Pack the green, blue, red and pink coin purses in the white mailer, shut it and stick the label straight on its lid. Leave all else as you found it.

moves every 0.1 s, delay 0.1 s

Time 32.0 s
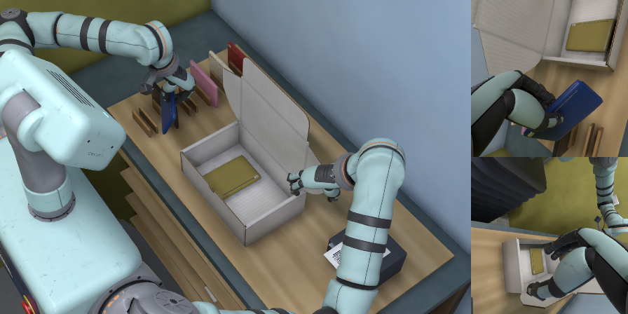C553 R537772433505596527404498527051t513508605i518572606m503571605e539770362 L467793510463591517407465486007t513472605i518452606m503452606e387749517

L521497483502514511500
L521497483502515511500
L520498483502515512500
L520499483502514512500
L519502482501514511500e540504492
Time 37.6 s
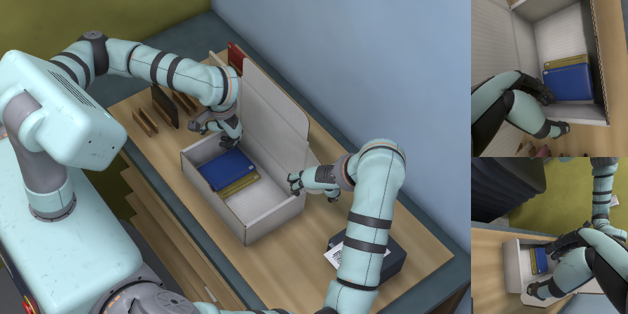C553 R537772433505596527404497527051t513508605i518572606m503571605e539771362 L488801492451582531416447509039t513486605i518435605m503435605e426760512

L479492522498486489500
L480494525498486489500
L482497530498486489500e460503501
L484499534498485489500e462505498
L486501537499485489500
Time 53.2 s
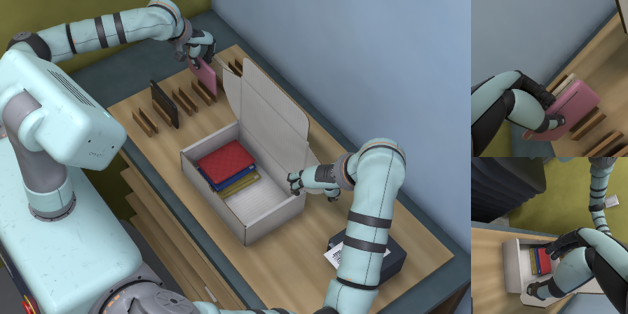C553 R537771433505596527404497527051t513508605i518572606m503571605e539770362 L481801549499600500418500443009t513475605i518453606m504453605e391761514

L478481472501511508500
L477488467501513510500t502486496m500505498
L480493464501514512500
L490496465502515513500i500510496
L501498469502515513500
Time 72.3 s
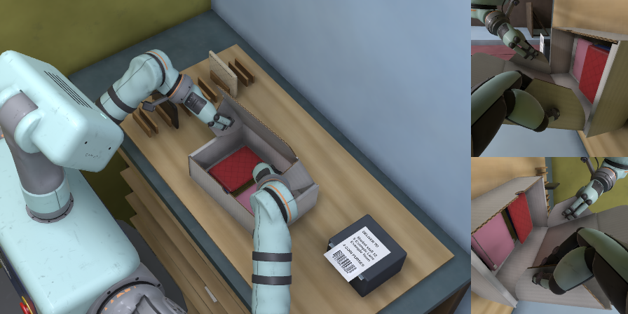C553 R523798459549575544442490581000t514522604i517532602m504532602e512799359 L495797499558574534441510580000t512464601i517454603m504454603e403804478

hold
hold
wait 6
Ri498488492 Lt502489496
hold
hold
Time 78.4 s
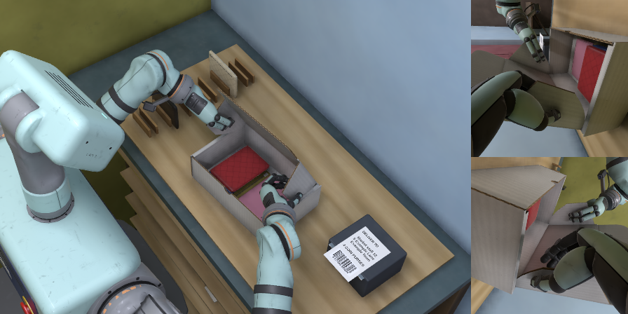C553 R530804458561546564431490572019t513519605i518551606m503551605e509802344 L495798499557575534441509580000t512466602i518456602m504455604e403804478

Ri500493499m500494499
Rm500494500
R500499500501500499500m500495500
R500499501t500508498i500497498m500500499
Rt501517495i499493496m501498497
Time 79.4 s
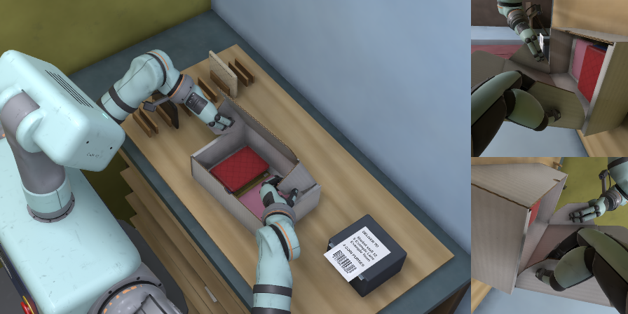C553 R530804459562544565431490572000t514530603i517540603m504541602e508803345 L495798499557575534441509580000t512466602i518456602m504455604e403804478

Rt502521491m500495498
hold
hold
R500499499501500499500 L501501498501500499500
R500500497501500498500 L501502497
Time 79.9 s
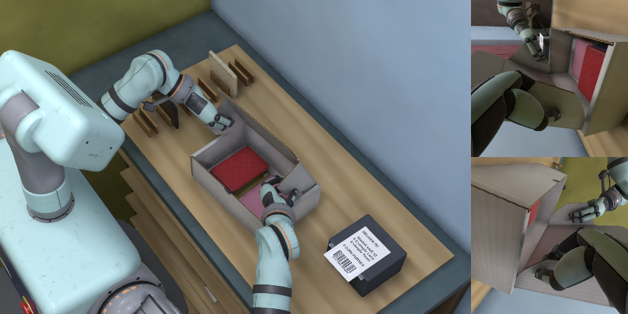C553 R529804459562544565431490572000t514529603i518539604m504539603e508803345 L495798499557575534441509580000t512466602i518456602m504455604e403804478

R500502496502500497500 L500503496502501498500
R500503496504500496500 L499504496504500496500
R500504496505500494500 L499506496505500494500t504484494
R499505497506500493500 L498507495505501494500e497509477
R499506497506500493500 L497508495506500493500e496509475
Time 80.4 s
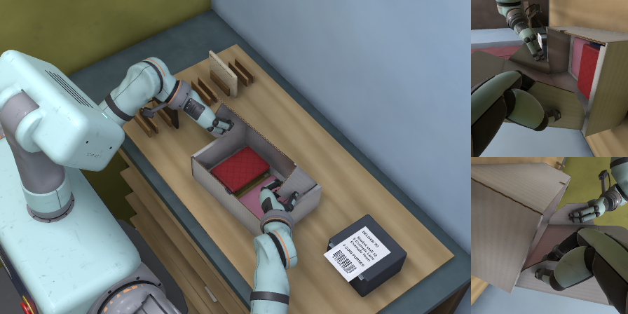C553 R530805457565536567431491572000t514529603i518538604m504540603e507803342 L495799498562568538441508581000t512466603i518456602m504455604e401806472

R498506498507500493500 L497508496507500493500e493508475
R498506498507500493500 L497508497507500493500e492507478
R498506498506500493500 L498508497506500493500e489504484
R498505499505500494500 L498507498505500494500e487502491
R499503499504500495500 L498505499504500496500e489500495
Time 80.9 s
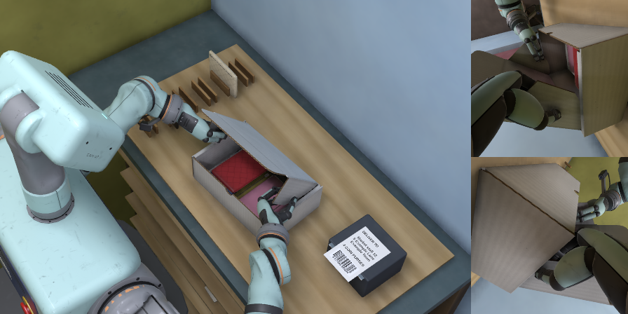C553 R529809456569517571429492570000t514529603i518538604m504539603e504805338 L493803496571553546443506582000t512466603i518456602m504455604e396810460

L499503499e494500497
Rt501522491i498485491 Le498500499
hold
hold
Lt502492497i499508496m500502499
Lt501500500i500501500m500501500
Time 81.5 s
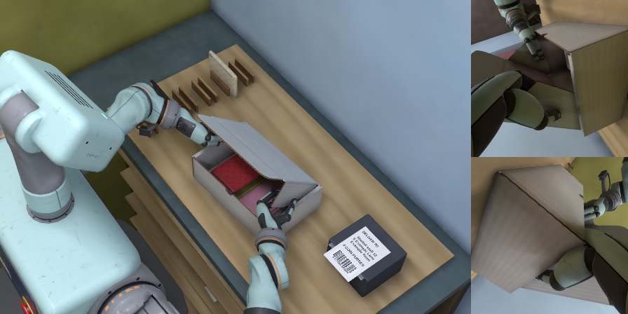C553 R529810456569514571429492570000t514528603i517538604m504539603e504804337 L493804496572550548443505582000t512466603i517456602m504455604e394810459

Lt500501500i500499500m500499500
Lt500502500i501498500m500498500
Lt500502500i500498500m500497500
Lt501502500i500497500m500497500
Lt501511501i500489502m500489501
Lt501516501i500482503m500485501
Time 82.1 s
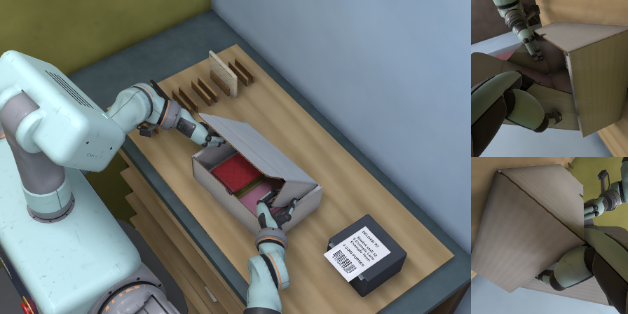C553 R529810456569513571429492570000t513528603i517538604m504539603e504804337 L493804496572551547443505582006t512470603i517452603m504451604e394810459

Lt501520501i500477502m500483501
Lt500515500i500484501m499485500
Li500492500
hold
Lt500502500
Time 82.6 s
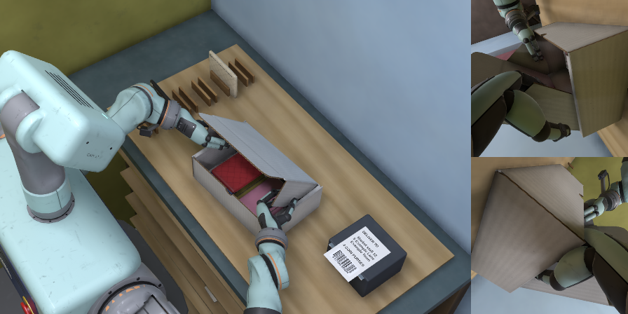C553 R529810456569513571429492570000t513528603i517538604m504539603e504804337 L493804496572551547443505582048t512490604i518429605m504430605e394810459

hold
L499499499500500499500
hold
L496499496501499497500e493501495
L490500492504499494500e481501489
L484501486507498491500e469499481
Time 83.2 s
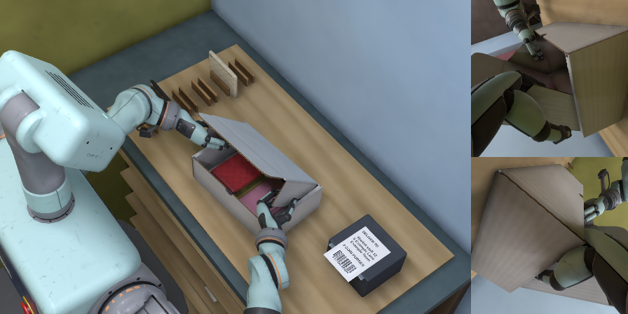C553 R529810456569513571429492570000t513528603i517538604m504539603e504804337 L493804495573549548442506581050t512492604i518429605m503429605e393810458

L479501481508497487500e461496471
L476501481508495486500e461494466
L475501484507494488500e463491470
L477499492502493492500e470490478
L479495503495492497500e482493484
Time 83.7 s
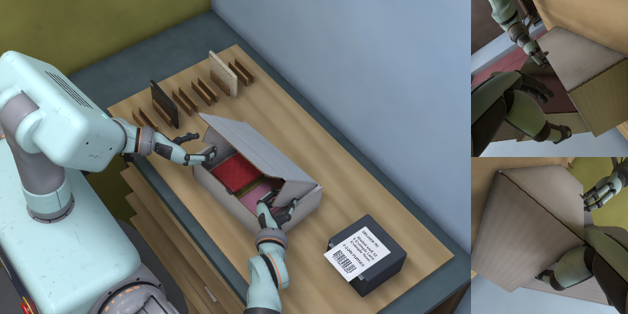C553 R529810456569513571429492570000t513528603i517538604m504539603e504804337 L480805487576524560437508577050t512492604i518429605m503429605e371807441

L480493511490491502500e490496492
L481492516487490504500e492497502
L487488517486489505500e501501504
L493485515485489506500e510504509
Rt503523490i498485491m500496498 L501481512485489506500e519507514
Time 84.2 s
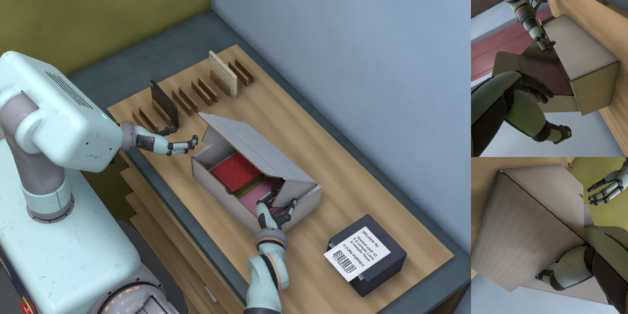C553 R529810456569513571429492570000t513528604i517538604m504539603e504804337 L471801494563541566423519561050t512492604i518429605m503429605e370806442

L508478510485489506500e530510519
L512476509485489505500e533509529
L513475508485489505500e537506534
L512475508485489506500e543503534
L512475509484489506500e547499534
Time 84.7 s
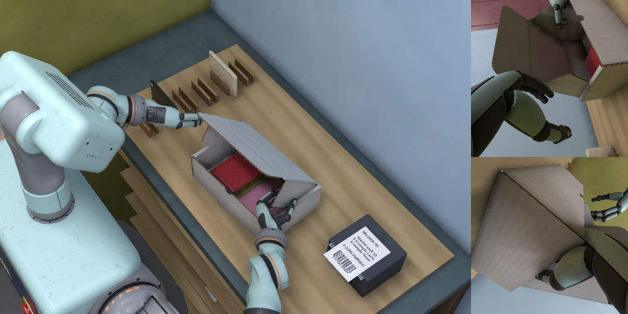C553 R529810456569513571429492570000t513528603i518538604m503540603e504805337 L475791498546563563412524540050t512492604i518429605m503429605e384810454

L514475506484489506500e549495534
L515476502485489506500e551491531
L518477496485489506500e553488524
L521478489485489506500e553485520
L523479484485489506500e547480523
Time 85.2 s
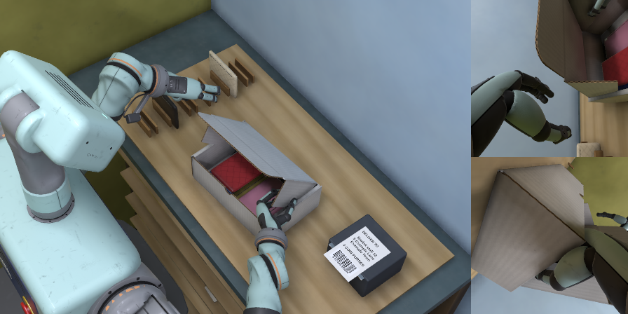C553 R529810456569513571429492570000t513528603i518538604m503539603e504804337 L483779500526584548403522514050t512492604i518429605m503429605e411806471

L523480482485489506500e544477521
Rt504522491i498484491 L523480482485489505500e538472523
L524480482485489505500e528466532
L524483480486490505500e519460539
L523489476487491504500e514459537
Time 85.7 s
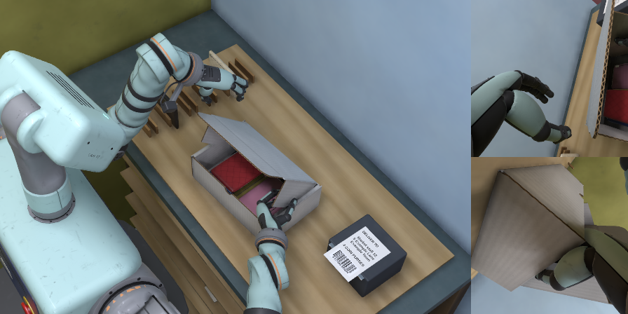C553 R529810456569513571429492570000t513528604i517538604m503540603e503804337 L496769490509596527401512489050t512492604i518429605m503429605e433792485

L523496472488492504500e513462528
L524502467489493503500e515465519
L525505464490493502500e517470510
L525506464490494502500
L521506466491495502500
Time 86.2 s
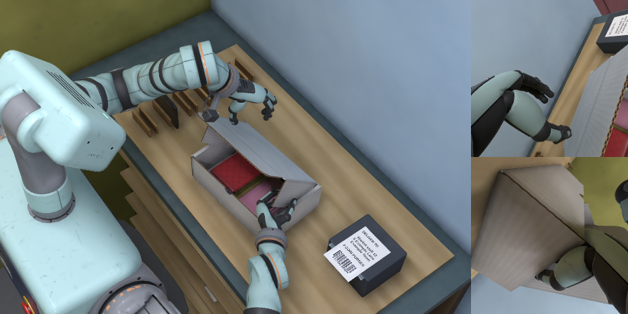C553 R529810456569513571429492570000t513528604i517537604m503539603e503805337 L509768474498600508404500473050t512492604i518429605m503429605e442771499

L514508468492496502500
L505510474495497500500
L495511482499499498500
L490513488502500496500e494518493
L490516491504500494500e490524491
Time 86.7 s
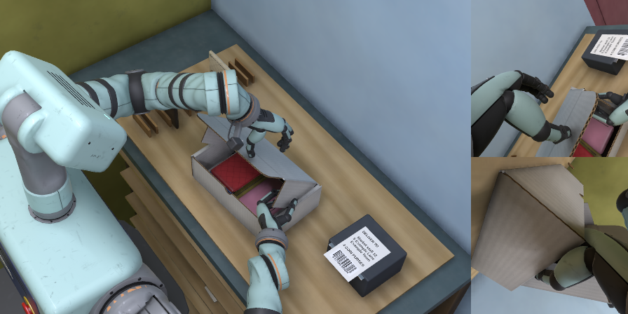C553 R529810456569513571429492570000t513528604i517537604m503539603e503805337 L515774458497600499406497467050t512491604i518429605m503429605e449771493

L493517494506500493500
L496518497507500492500t502501501
L499519500507500491500
L502518503507500492500t502501501e483517497
Rt504516494i499488493m500498499 L504516506506500493500e485513498
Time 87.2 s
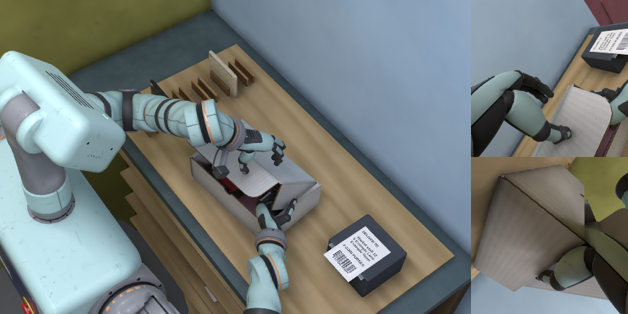C553 R529810456569513571429492570000t513528604i517537604m503539603e504805337 L513782457509599509406511467051t512493605i518429605m503429605e443780490

Rt503515495i499489494 L505514507505500494500
L505513506504500496500t501498500
Rm501498499 L505512506503500496500
L505511506
L505511506502501498500t501497500
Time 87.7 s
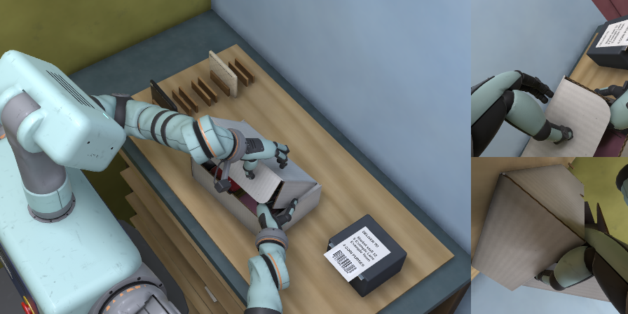C553 R529810456569513571429492570000t514527604i517538604m503540603e504804337 L517789460517597517408522468052t513494605i518429605m503429605e438783491

Rt503519493i499487493m500497498 L505509506
Rt503521492i499486492m500496498 L504507505501500498500t500496500
Rt503523490i499484490m500495497 L502504504t499495500
L500502502
Rt503525490i498483490m500494497 Lt498495500
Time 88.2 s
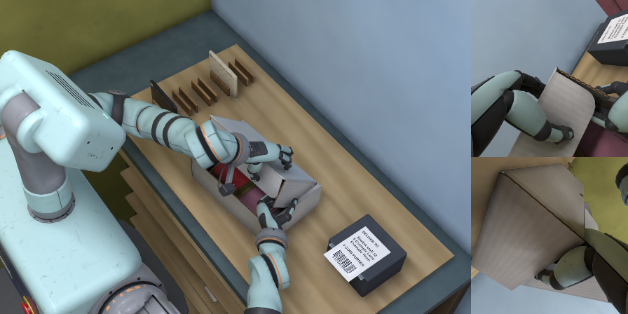C553 R529810456569513571429492570000t514528604i517537604m504540603e504804337 L519793462519596518408524469053t514494605i518429605m503429605e436783492

L500500501t498495500
Lt498494500
Rt502513496i499491496m502497499 Lt499499500i500506500m500505500
Rt500500499i499500500m501500500 L500500501501499498500i500510500m500510500
R498499499t500499500i500501500m500501500 L501500501502498497500t500487499i500507500m500503500
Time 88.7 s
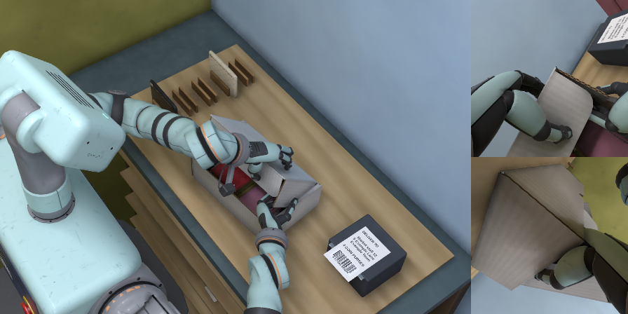C553 R529810456569513571429492570000t513527604i517538604m503540604e504804337 L519793462520596518408525469050t513493604i518431605m503431605e436783492

Rt500499500i500502500m500502500 L501500501502498497500t501472496i500513498m500504499
R495498496t500499500i500503500m500503500 L501500500502497497500t503462490i499518496m500505498
R491497491t501499499i500507501m500503499 L502500499502497496500t504468491
R486495486t501493499i500517501m499512500 L501500499502497496500t503474491i499525493m500511498
R482494481t500490499i501525499m500513500 L501500499502497496500t501488496i500523493m500509499
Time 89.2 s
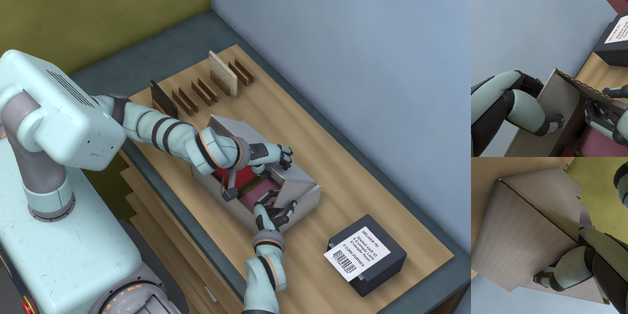C553 R527810455569513571429492570004t513524604i517538604m503542604e502805335 L521793462524594522411531465018t513470601i517439605m503439603e437784491

R481493477501500500500t499493501i501519500m500515502 L501500499502497496500t500497501i500515497
R483493475501501501500t499498501i501510500 L501500499502497497500t500503502i500508499m500501501
R490493473503502504500t500502500m501505501 L500502498503497496500t500505502i500504499m500497501
R500494471505503507500t500503500 L498505496503496494500t499506502i500501500m500496502
R510494469507504509500m501501500 L495510494504495493500t499505501i501500500m500496501
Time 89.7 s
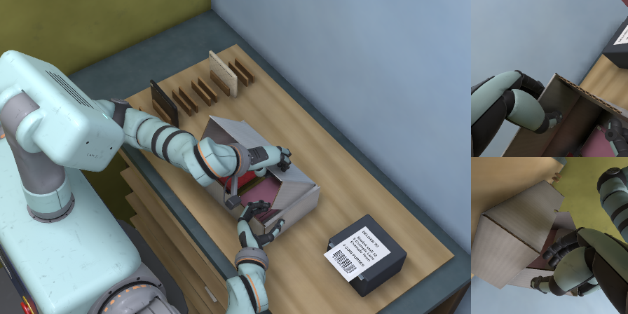C553 R519806440570514570431487571029t513517604i518560605m503559605e491805320 L522794462531591529417541461014t514472603i517446604m503446603e436787488

R517494467508505511500 L493514493505495492500t498504501i501500500m500497501
R518494470508505511500 L492517493505495491500t499503500i500499500e491510494
R516495476507504509500 L492519493504495491500e492510494
R510497485504503506500 L493517494503496493500t499500500m500499501e493509494
R504498494 L495515496502497495500t500499500i500501500
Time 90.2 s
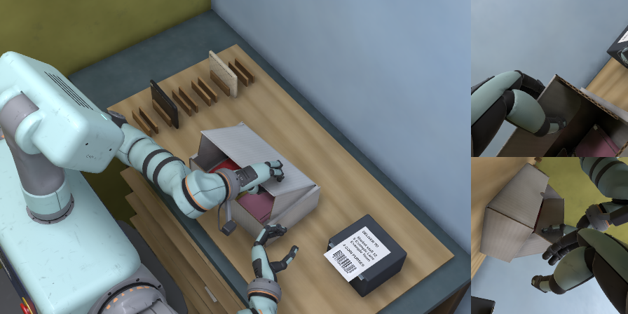C553 R528804425572519567441466573028t513519604i518559605m504560605e492799308 L518801458542582539429556458026t513481604i517441605m503442605e432793484

L497510498501498497500i501501500m500499500
L498505499t500498500
L499502500500500500500
L500501501
Li500502500
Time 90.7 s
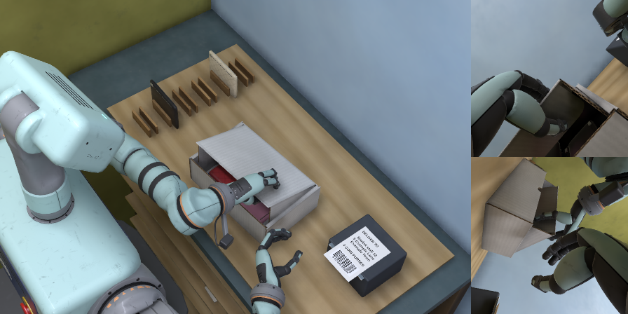C553 R528804424572519566442465574028t513519604i518559605m504560605e492799307 L517804457545579541433560457031t512483605i518440605m503440605e431794483

hold
hold
R499499501
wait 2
Lt501497499
hold
Li500501500
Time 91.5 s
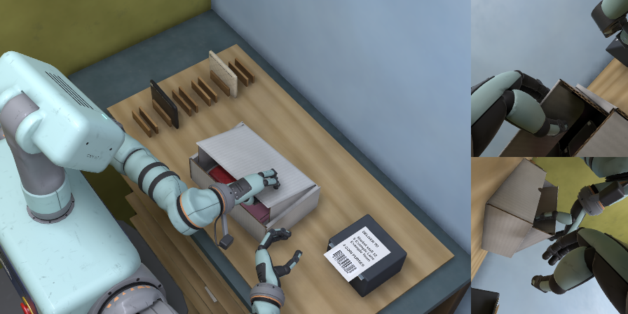C553 R528804424572519566442465574028t513519604i518559605m504560605e492799308 L517804457545579541433560457031t512484605i518440605m503440605e431794483

L500500500498500502500t500499500
L499500500497500505500t499500500i500499500m500499500
L498500499495500507500t500501500i500499500m500499500
L498501498493500507500t500501500i500498500m500498500
L498501498493500508500t500501500i500498500m500498500
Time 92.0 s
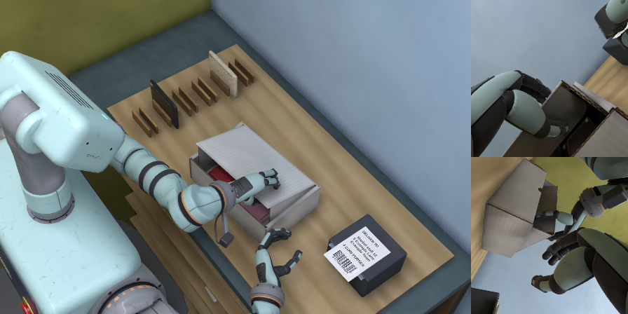C553 R528804424572519566442465574028t513519604i518559605m504560605e492799308 L517805456540583538430555455036t513487605i517438605m503438605e431795482

L497500498493500509500t500504500i500495500m500496500
L497499498492500509500t500508499i501489500m501490500e502502494
L497499498492500509500t500512499i501484500m501485500
L497498499492500509500t500510499i501485499m501486499
L496498499493500508500t499507499i500489499m500492499
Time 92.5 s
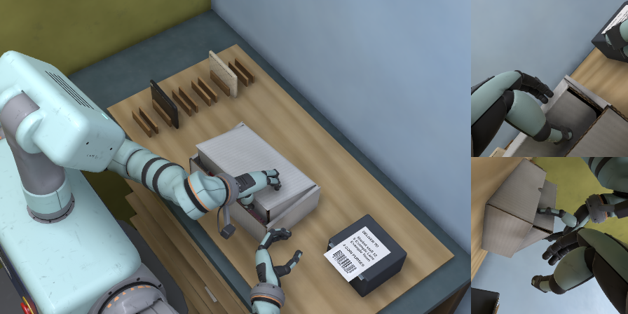C553 R528804424572519566442465574028t513519604i518559605m504560605e492799308 L515805455527593525423537448058t513496604i518426605m503427605e432797478

L496498499494500506500i500496500m499500500
R499498500 L497498499496500505500t500496501i500504501m500502501
L498498499498500503500t500489502i500510502m500505501
L498499500t501489501i500510501
hold
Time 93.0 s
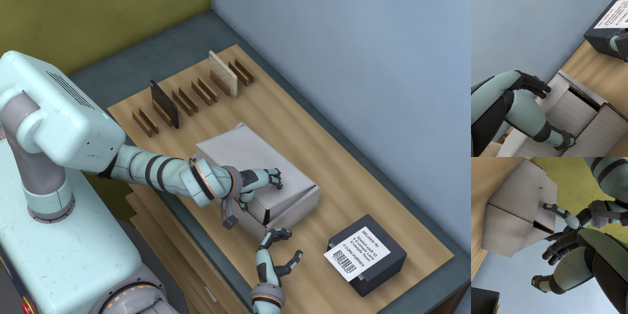C553 R529804424572519566442465574028t513519604i518559605m504560605e492799308 L514805454517597516419523445065t512497605i518420605m504420605e433799474

hold
Lt500496500m500504500
hold
R499498500501500500500t500499500i500501500m500501500 L498500500
R500499499503502503500 L497502498499500501500
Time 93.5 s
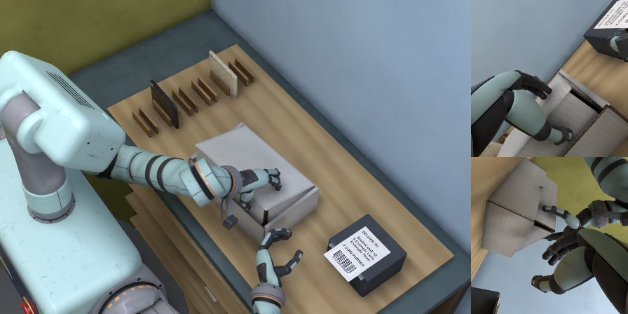C553 R529804424572519566442465574028t513519604i518559605m504560605e492799308 L514805454517597516420523445062t513495605i518421605m504420605e432799474

R501500497505504506500 L495504497498501502500
R503501495507505509500 L495507497497501503500
R504501494508506512500 L496509497497501503500t500494500i500507500m500504500
R505501494509507513500 L497510498497500503500t500496500i500505500
R505501494510508513500 L497511498498500503500t500498500i500504500m500503500e498500502
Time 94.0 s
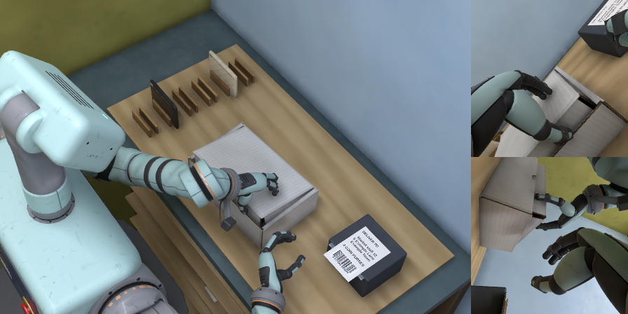C553 R530805422574523563453450573030t513518604i518560605m504561605e486801308 L513807452514598513418519446060t513494605i518422605m503421605e431799473

R505501493510508513500 L497511499498500503500i500503500
R506502493510508513500 L498510500t501502500i500502500
R506502495510508513500 L500504501t501500500i500503500m500505500
R506502495510507513500e483505507 L500495501t500499500
R506501494510507512500e484504507 L499485501
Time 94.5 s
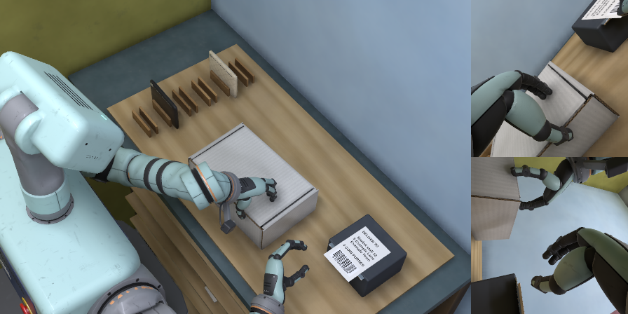C553 R534807418576531557479428566030t513518604i518560605m504561605e475805312 L512810452511599511418515445061t513495605i518423605m503421605e431800473

R506501493509508512500e481504509 L499478500t500503500i500498500m500500501
R505501493510508513500e479504511 L499478499
R504501493510508513500 L499482499
R505501493510507513500 L499490500500500500500t500502500
R505501494510507513500 L499496500
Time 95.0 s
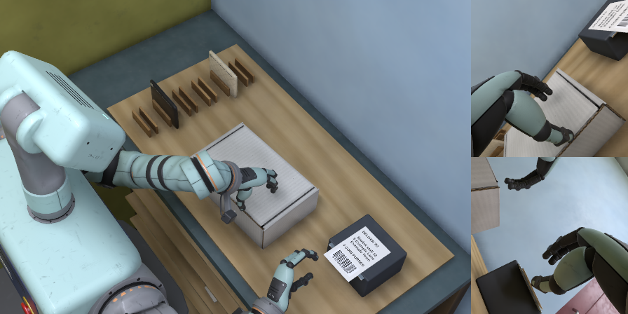C553 R537809414575539553507415552030t513518604i518560605m504561605e464807317 L512801452510599510418514445061t513497605i518423605m503424606e434800469

R506501494510508513500
R506501494509508512500
R507501496508506511500
R508501498507505509500
R511502503504504506500
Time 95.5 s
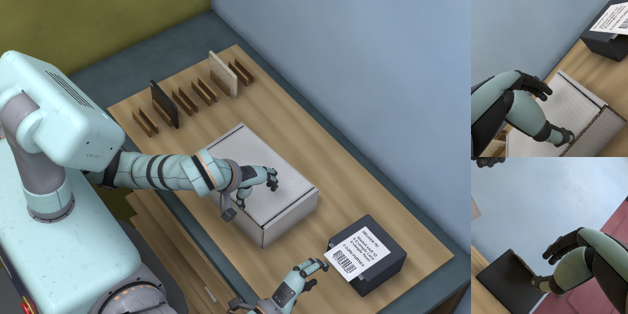C553 R542811411571548551536413533030t513518604i518560605m504561605e452808329 L512801452510599510418514445062t513498605i518423605m503423606e434800468

R513502507502502503500
R512502508
R509501506
R504500503
hold
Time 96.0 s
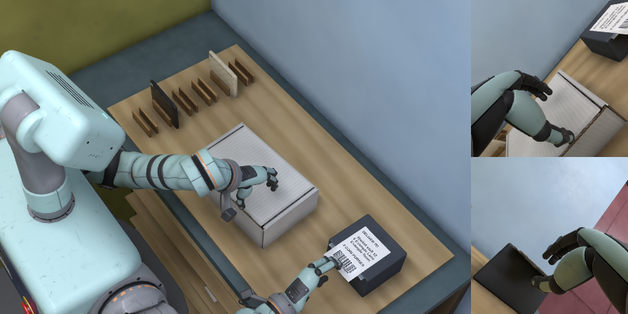C553 R548812414570550551540413529030t513518604i518560605m504561605e454810335 L512801452510599510418514445062t513498605i518423605m503423606e434800468

hold
hold
hold
L499498500
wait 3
Re505501494
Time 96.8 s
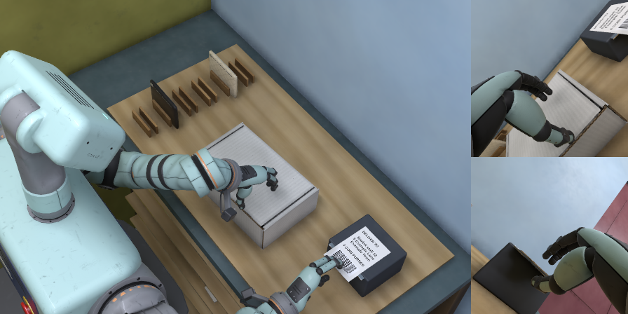C553 R548812415570550551540413529030t513518604i518560605m504561605e454810336 L512801452510599510418514445062t513498605i518423605m503423606e434800468

Re513501485
R499498499e524500475 L499499500
R499498499e537497467
Re548493464
Re555488467
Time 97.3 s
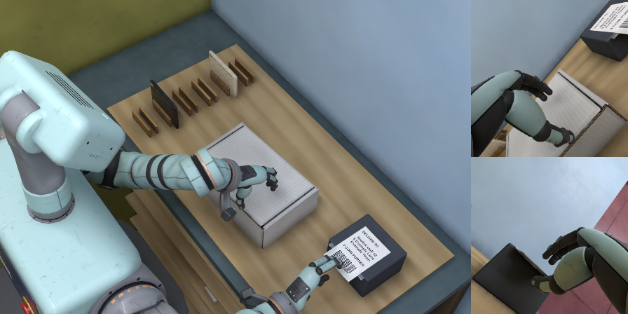C553 R548812415570550551540413529030t513518604i518560605m504561605e465810326 L512801452510599510418514445062t513498605i518423605m503423606e434800468

R499499500e558483473 L499498500
Re559479480
Re559476487
Re558474494
Re556472501
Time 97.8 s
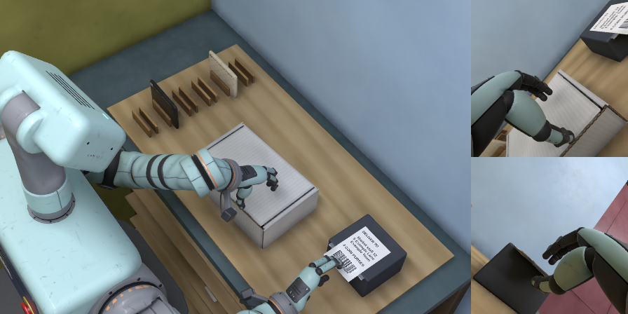C553 R548812415570549551540413529030t513518604i518560605m504561605e502797312 L512801452510599510418514445062t513498605i518423605m503423606e434800469

Re552470507
Re548469513
R500499500t500504500i500496500m500496500e539473515 Lt500496500i500505500m500504499
R502499502t500505500i500495500m500495500e521486511 Lt500491500i500511500m500509499
R505498505t500505500e506498506 Lt500488500i500514501m500512500
